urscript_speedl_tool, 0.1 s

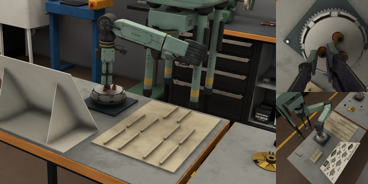R -106 560 1475, 0 100 0, 23 0 -97, 16. Base. Camera 655, 2 38 92, 100 -5 0

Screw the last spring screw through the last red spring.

speedl(in_tool([-0.025, -0.031, -0.042, 0.00, 0.00, -0.47]), a=5)
rq_move(221)
set_base([0.000, 0.000, 0.00])
